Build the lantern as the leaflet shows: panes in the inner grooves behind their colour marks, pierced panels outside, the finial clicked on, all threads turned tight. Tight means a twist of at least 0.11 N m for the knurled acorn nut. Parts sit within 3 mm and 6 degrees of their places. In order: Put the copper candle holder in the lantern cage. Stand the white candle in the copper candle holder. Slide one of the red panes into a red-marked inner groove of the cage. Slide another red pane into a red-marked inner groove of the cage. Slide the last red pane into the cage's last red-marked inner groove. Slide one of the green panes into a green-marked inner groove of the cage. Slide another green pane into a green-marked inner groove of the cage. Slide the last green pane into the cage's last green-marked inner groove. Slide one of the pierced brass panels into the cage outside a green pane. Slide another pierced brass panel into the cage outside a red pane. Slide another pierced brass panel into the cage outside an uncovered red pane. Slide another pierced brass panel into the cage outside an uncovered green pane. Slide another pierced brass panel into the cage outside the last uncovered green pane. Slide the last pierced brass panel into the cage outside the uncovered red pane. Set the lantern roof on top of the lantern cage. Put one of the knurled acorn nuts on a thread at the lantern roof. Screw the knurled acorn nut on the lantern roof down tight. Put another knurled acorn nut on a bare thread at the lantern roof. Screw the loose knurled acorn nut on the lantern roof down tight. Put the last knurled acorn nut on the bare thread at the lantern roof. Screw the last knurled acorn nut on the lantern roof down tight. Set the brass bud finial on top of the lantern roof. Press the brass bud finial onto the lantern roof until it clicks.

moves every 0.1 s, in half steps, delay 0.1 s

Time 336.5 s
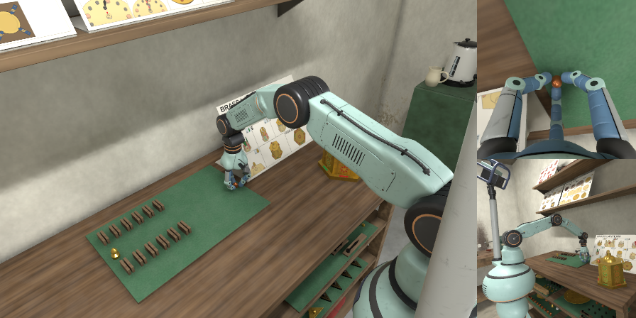C535 R485690485500600500400500505017t500483646i514508647m485508647e529583424

Rt500500499i498499499m502499499
Rt500504497i492496495m508496495
Rt500509495i486492492m514492492
Rt500512494i483491490m517491490
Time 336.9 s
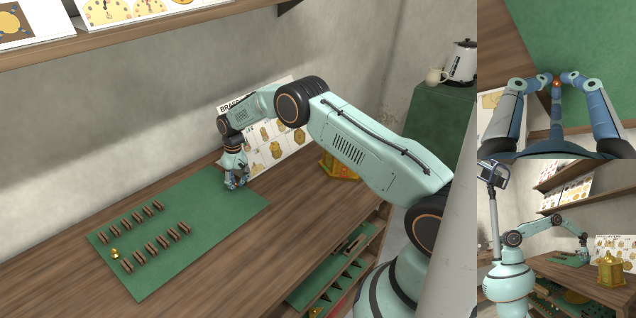C535 R485690485500600500400500505014t500485646i513507647m486507647e529583424

R500496500m516491491
R500486500
R500476500
R500470500
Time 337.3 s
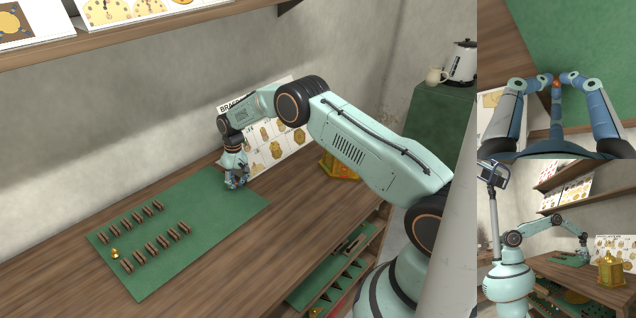C535 R485689485500600500400500505012t500486645i512506646m488507646e530582424

R500472500
R500482500
R500494500
hold
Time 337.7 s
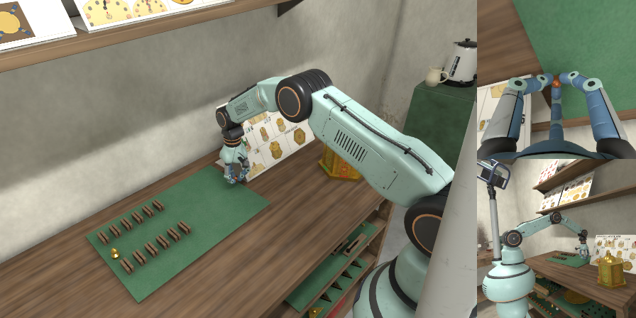C535 R485683485500600500400500505012t500486645i512506646m488507646e530578423

hold
R509492500500498500500
R521482504500494500500
R537466510500490500500
R553454512500486500500
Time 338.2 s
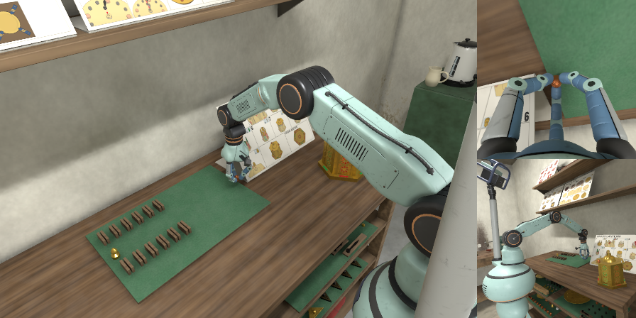C535 R487681485500600500400500503012t500486645i512506646m488507646e531576423

R567442514500482500500
R574434515499478498500
R575432517499478498500m514491492
R578432518499478498500
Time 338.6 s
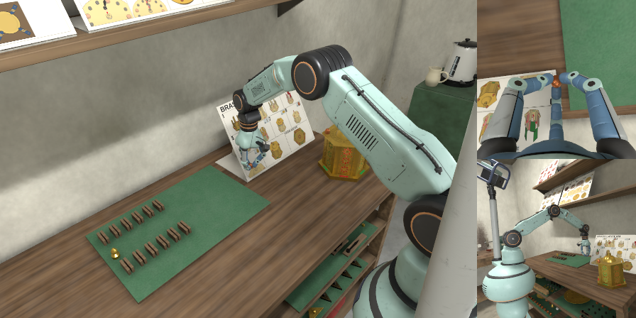C535 R500669488500600500401500489012t500486645i512506646m488507646e540564423

R578430518500478500500
R575432517500478500500
R577432516499478498500
R575434517499480498500
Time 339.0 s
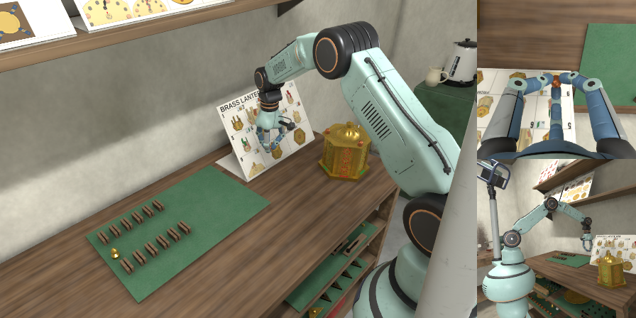C535 R517654492499600501404499473012t500486645i512506646m487506646e550552421

R578436518499480498500
R581438519499478498500
R585446524499476498500
R589456529499476498500
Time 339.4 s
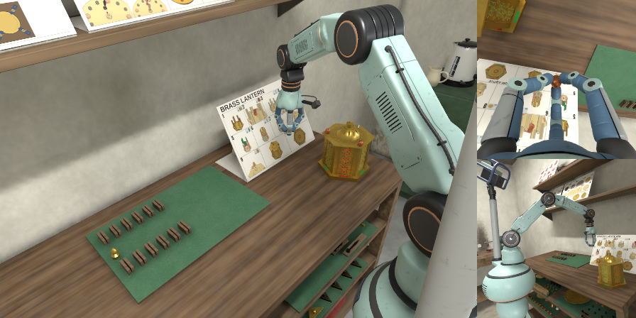C535 R535640496500600500410500457012t500486645i512506646m487506646e560545419

R593472533499478498500
R593484538500478500500
R596498539500476500500
R594508540499478498500
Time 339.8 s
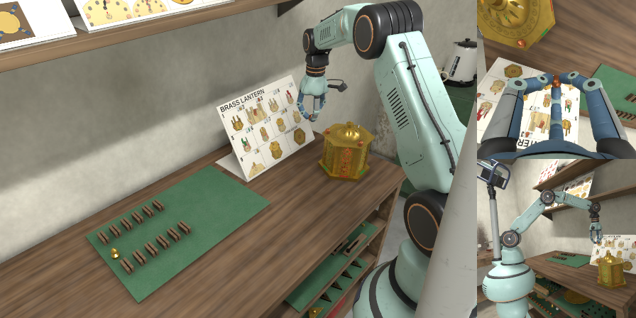C535 R555633503500600500419500442012t500486645i512506646m487506646e569545421

R593514542499478498500
R593518542500478500500
R595520543500480500500
R593520542502480499500
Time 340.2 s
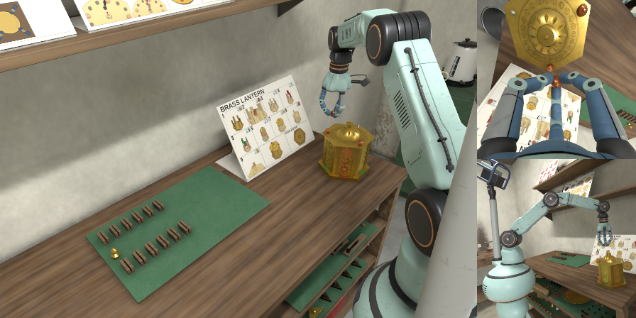C535 R576635512500600499430499428012t500486645i512506646m487506646e578552428

R590518541502480499500
R585520539502480499500
R566532532500484500500
R546542521500490500500
